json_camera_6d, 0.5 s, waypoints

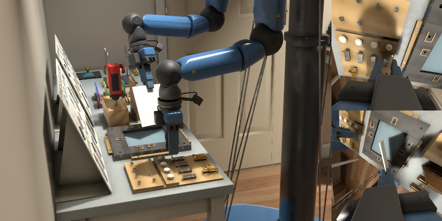R -59 -85 1551, 25 97 -7, -70 23 68, 2. L 19 108 1322, 5 94 33, -24 -31 92, 26. Base. Camera 585, -5 -94 -33
{"right": {"position": [-0.059, -0.085, 1.551], "rotation": [-0.672, 0.122, -0.731, -0.697, 0.231, 0.679], "gripper": 0.002}, "left": {"position": [0.019, 0.108, 1.322], "rotation": [-0.971, 0.122, -0.207, -0.235, -0.310, 0.921], "gripper": 0.026}, "base": [0.000, 0.000, 0.000]}

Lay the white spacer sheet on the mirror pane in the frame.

{"right": {"position": [-0.062, -0.040, 1.485], "rotation": [-0.974, 0.078, -0.211, -0.170, 0.362, 0.917], "gripper": 0.000}, "left": {"position": [0.019, 0.108, 1.322], "rotation": [-0.973, 0.119, -0.199, -0.226, -0.308, 0.924], "gripper": 0.026}, "base": [0.000, 0.000, 0.000]}
